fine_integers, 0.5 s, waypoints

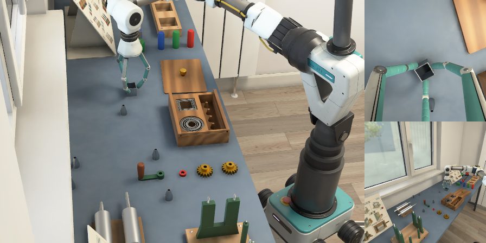R 527 -499 33, -1 0 -100, -13 99 0, 39, tips 0 -27 200, 21 12 200, -23 14 200. Base. Camera 1342 974 1287, -44 -62 -64, -83 56 3
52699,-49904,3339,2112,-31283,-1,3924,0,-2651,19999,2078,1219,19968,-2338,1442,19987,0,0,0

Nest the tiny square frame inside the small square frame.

52284,-49626,5839,2110,-31362,28,2079,0,-1965,19739,1237,833,19660,-1400,618,19647,4,-6,-2
